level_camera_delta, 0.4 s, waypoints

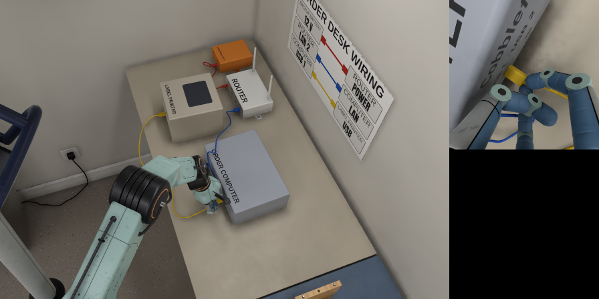R -18 1281 646, 30 95 6, -88 30 -36, 16, tips 0 28 101, 8 7 135, -8 7 135. Base. Camera 1308, 1 83 56, 100 -1 0

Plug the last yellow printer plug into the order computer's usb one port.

R500500500500500500484t500500500i489492492m511494493 B500500500
